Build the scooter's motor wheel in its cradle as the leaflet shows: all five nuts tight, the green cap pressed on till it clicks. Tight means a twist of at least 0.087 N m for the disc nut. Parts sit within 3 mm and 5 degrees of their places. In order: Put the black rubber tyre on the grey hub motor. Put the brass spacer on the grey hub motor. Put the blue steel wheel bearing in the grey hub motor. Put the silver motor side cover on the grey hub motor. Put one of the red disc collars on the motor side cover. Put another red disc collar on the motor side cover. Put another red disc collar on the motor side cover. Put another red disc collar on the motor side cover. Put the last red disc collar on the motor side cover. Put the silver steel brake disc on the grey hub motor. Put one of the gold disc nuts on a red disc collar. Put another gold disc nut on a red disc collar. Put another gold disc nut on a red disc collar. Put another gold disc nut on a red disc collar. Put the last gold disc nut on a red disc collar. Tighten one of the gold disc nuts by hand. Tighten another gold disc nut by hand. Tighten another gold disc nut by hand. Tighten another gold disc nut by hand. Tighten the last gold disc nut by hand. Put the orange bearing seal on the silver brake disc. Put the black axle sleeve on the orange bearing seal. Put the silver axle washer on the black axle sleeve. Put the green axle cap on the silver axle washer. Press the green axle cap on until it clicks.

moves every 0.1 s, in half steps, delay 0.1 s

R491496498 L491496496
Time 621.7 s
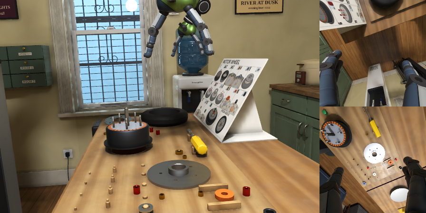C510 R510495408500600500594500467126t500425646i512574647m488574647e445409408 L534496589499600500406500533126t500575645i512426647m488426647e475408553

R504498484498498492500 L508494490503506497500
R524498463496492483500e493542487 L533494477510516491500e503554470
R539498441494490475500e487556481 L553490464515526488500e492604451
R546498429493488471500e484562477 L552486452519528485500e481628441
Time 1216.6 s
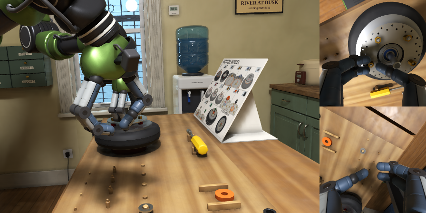C510 R481528353500600500419500441016t500483630i512516631m488516631e391484384 L474543436500600500537500593009t500514629i512488630m488488630e402479475

L496502501t500495500i500505500m500505500
Lt500495500i500502500m500505500
L498504500t500499499i500501499m500501499
L498504500500508500500t500497497i500503498m500502498
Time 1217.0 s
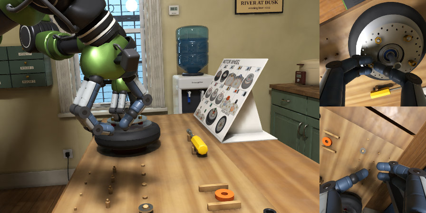C510 R481528354500600500419500441016t500483630i512516631m488516631e391484384 L474543436500600500537500593000t500509630i512492631m488493631e402479475

L498506500500544500500t500494495i500505497m500504497
L500504498500588500500
L500502498498622500500t500494497i500504498
L497500497498638499500
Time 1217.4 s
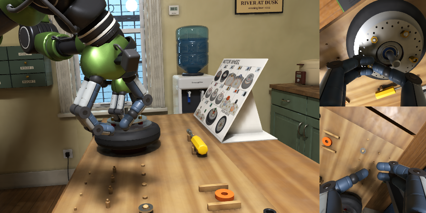C510 R481528354500600500419500441016t500483630i512516631m488516631e391484384 L475544436499600500561501579000t500507627i512495629m488496629e397481479

L497500497500642498500
L495500495499644496500
L495500495499640496500
L493500498499634496500
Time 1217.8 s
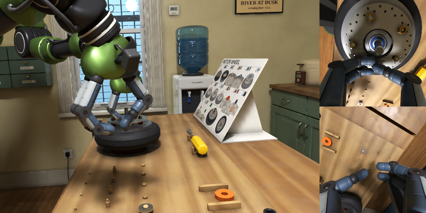C510 R481528354500600500419500441016t500483630i512516631m488516631e391484384 L475544436498600500599502513000t500507627i512496628m488496628e389483487

L494500500499600496500
L494500501497560497500
L494500501t500494497i500502499m500502499
L494500501498508499500
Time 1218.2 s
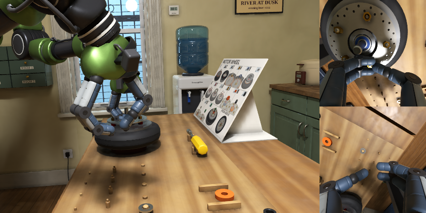C510 R481528353500600500419500441016t500483630i512516631m488516631e391484384 L475544435499600500592501461000t500507627i512496628m488496628e387484490

hold
hold
L495496503t500495498m500501500
L493494504500494500500t500499500i500498501m500498501
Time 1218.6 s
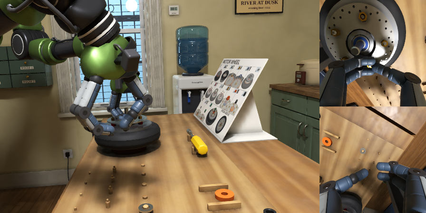C510 R481528353500600500419500441016t500483630i512516631m488516631e391484384 L475544435500600500592500460000t500507627i512496628m488497628e387484490

L493494504500460500500t500504502i500494502m500493502
L493496506500420500500t500507502i500492502m500491502
L495498505500386500500t500506501i500491502m500491502
L497498505502368500500t500504501i500493502m500493502
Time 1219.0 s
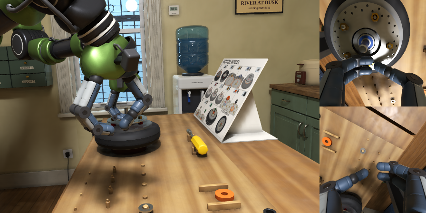C510 R481528354500600500419500441016t500483630i512516631m488516631e391484384 L474543436499600499600501493007t500513630i512489630m488489630e388483488

L501498504502360500500t500503500i500497500m500498500
L501498504501356498500t500502500i500500501
L500498502501356498500t500501500i500501500
L497498503504360499500t500499500m500501500
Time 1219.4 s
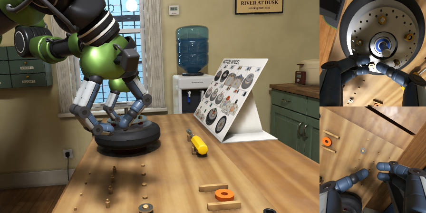C510 R481528353500600500419500441016t500483630i512516631m488516631e391484383 L474543436500600499575501566011t500515629i512487631m488487630e395481481

L497496503504394499500
L497496503502436501500
hold
hold
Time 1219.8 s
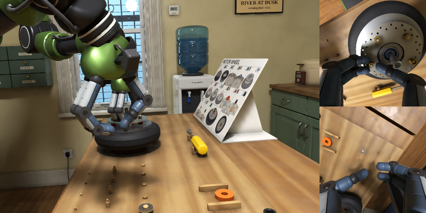C510 R481528353500600500419500441016t500483630i512516631m488516631e391484384 L474543436500600500538500593010t500514629i512487631m488488631e402479475

hold
hold
L499500502t500495500i500505500m500505500
L499502502
L499504502t500495500i500505500m500505500
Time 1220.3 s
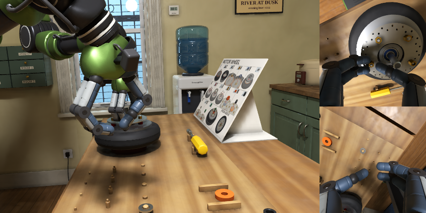C510 R481528353500600500419500441016t500483630i512516631m488516631e391484384 L474543436500600500537500593005t500512629i512489631m488490631e402479475

Lt500495500i500505500m500505500
L497504503t500499499i500501499m500501499
L497504503500508500500t500497497i500503497m500502498
L498504500500544500500t500494495i500505496m500503497
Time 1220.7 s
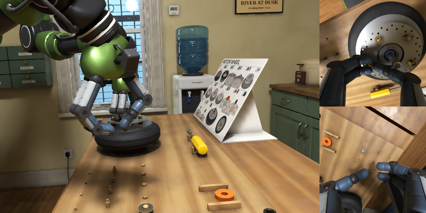C510 R481528354500600500419500441016t500483630i512516631m488516631e391484384 L474543436500600500537500593000t500509629i512492631m488493631e402479475

L498504500500588500500
L500502498500622498500m500504498
L498500499500638498500
L497500497500642498500
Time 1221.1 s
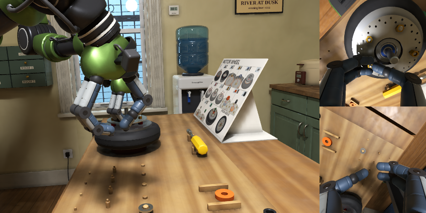C510 R481528354500600500419500441016t500483630i512516631m488516631e391484384 L475544436499600500575501566000t500507627i512495629m488495629e395481481

L497500497500644498500
L495500497500640498500
L495500497497634497500
L496500499497600497500
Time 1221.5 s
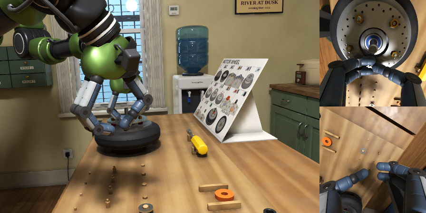C510 R481528354500600500419500441016t500483630i512516631m488516631e391484384 L475544436498600501600502493000t500507627i512496628m488495629e388483488

hold
L494500501499524496500
hold
L495500503
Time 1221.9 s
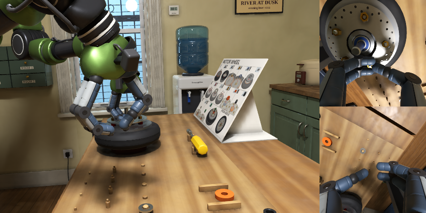C510 R481528353500600500419500441016t500483630i512516631m488516631e391484384 L475544435500600500592500460000t500507627i512496628m488495629e387484490

hold
hold
L495496503
L495492503498494500500t500499500i500498501m500499500
L495492503498460500500t500504502i500494502m500494502
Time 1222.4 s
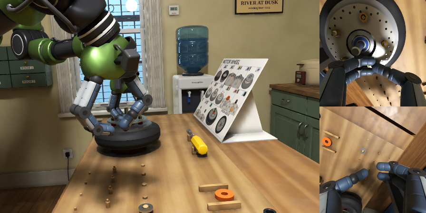C510 R481528353500600500419500441016t500483630i512516631m488516631e391484384 L475544435500600500592500460000t500507627i512496628m488495629e387484490

L495494505500420500500t500506502i500492502m500492502
L495498505500386500500t500506502i500492502
L497498505500368500500t500505501m500495501
L501498504501360498500t500502500m500498500
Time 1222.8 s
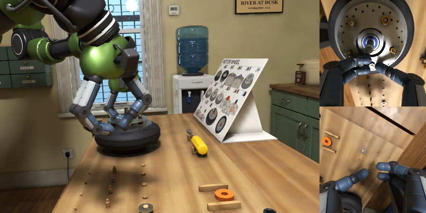C510 R481528354500600500419500441016t500483630i512516631m488516631e391484384 L474543436499600499599501511009t500514629i512488631m488488631e389483487

L501498504502356500500i500499500
L500498502502356500500t500499500i500501500m500501500
L497498503502360500500i500501500
L497496503504394499500
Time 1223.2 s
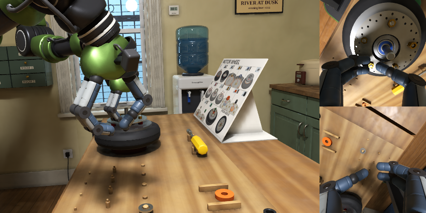C510 R481528353500600500419500441016t500483630i512516631m488516631e391484384 L474543436500600499561501579009t500514629i512488631m488487631e398480479

L497496503502436500500
hold
L497498503500492502500
hold
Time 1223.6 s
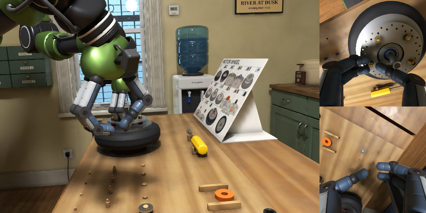C510 R481528353500600500419500441016t500483630i512516631m488516631e391484384 L474543436500600500537500593009t500514630i512488631m488488631e402479476

hold
L498500500t500495500i500505500m500505500
L498502500
Lt500495500i500505500m500505500
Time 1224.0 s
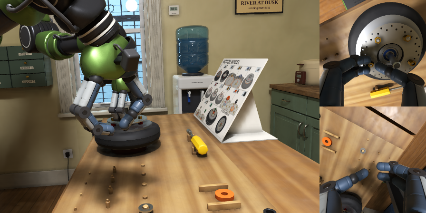C510 R481528353500600500419500441016t500483630i512516631m488516631e391484384 L474543436500600500537500593002t500510630i512491631m488491631e402479475

L498504500t500495500i500505500m500505500
Lt500498499i500501499m500502499
L496506501500508500500t500496496i500503497m500503497
L498506500500544500500t500494495i500504496m500504496
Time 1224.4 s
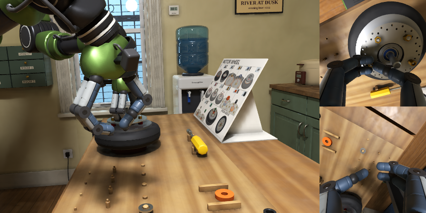C510 R481528354500600500419500441016t500483630i512516631m488516631e391484384 L474543436500600500538500593000t500508629i512493630m488493631e402479475

L498504500500588500500
L498502499498622500500t500494497i500504498m500504498
L498500499498638499500
L498500499500642498500
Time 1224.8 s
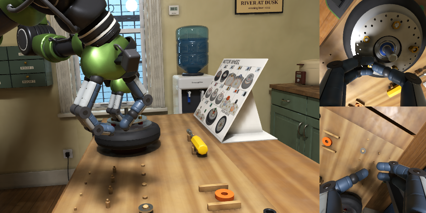C510 R481528354500600500419500441016t500483630i512516631m488516631e391484384 L475544436498600500581502559000t500507627i512494629m488495629e395481481

L495500497499644496500
L495500497499640496500
L496502499499634496500
L496500499499600496500
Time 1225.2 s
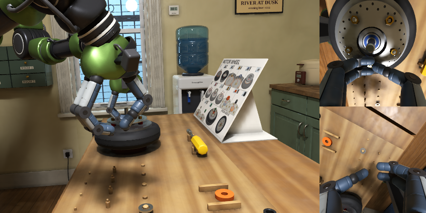C510 R481528354500600500419500441016t500483630i512516631m488516631e391484384 L475544435498600501599502484000t500507628i512495629m488496629e388483488

hold
L496500501497524497500
L497500503498508499500
hold
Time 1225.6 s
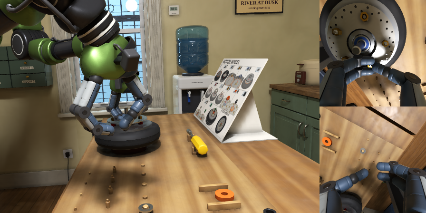C510 R481528353500600500419500441016t500483630i512516631m488516631e391484384 L475544435500600500592500460000t500507628i512495629m488496629e387484490

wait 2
L495498503
L495494503500494500500t500499499i500499500m500499500
L495494503500460500500t500504501i500495501m500494501
L495496505500420502500t500506502i500493502m500492502
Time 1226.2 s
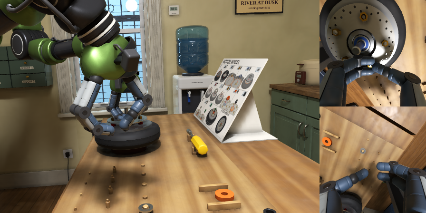C510 R481528353500600500419500441016t500483630i512516631m488516631e391484384 L475543435500600500592500462000t500508628i512494629m488496629e387484490

L495498505500386500500t500506502i500493502m500491503
L497498505500368500500t500505501
L499498504501360498500i500498500m500498500
L501498504501358498500
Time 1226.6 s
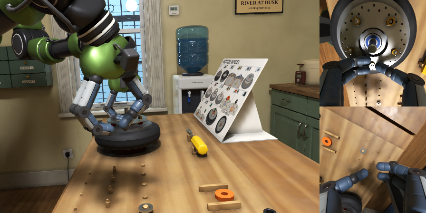C510 R481528354500600500419500441016t500483630i512516631m488516631e391484384 L474543436498600499598502521010t500514630i512487631m488487631e391483485

L500498502501356498500
L499498502502360500500t500499500
L497498503502392500500
L497496503502436501500
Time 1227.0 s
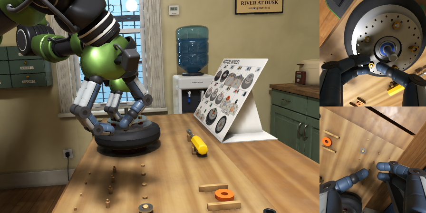C510 R481528353500600500419500441016t500483630i512516631m488516631e391484384 L474543436500600499554501584010t500515629i512487630m488487630e400480477

hold
hold
hold
hold
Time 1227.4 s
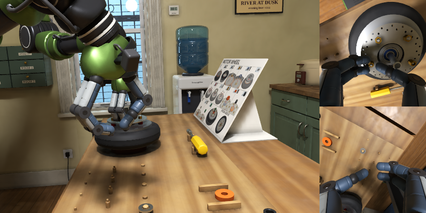C510 R481528354500600500419500441016t500483630i512516631m488516631e391484384 L474543436500600500537500593010t500514629i512487630m488487630e402479475

L499502502t500495500i500505500m500505500
hold
L499504502t500495500i500505500m500505500
Li500505500m500505500
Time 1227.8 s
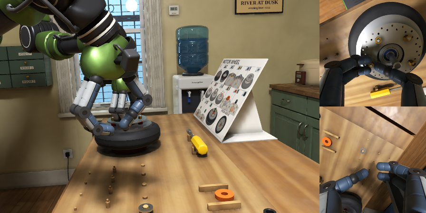C510 R481528353500600500419500441016t500483630i512516631m488516631e391484384 L474543436500600500537500593001t500510630i512491631m488492631e402479475

L498504500t500499499i500501499m500501499
L498504500500508500500t500497497i500502498m500502498
L498504500500544500500t500494496i500504497m500503497
L500504500500588500500t500493496m500504498
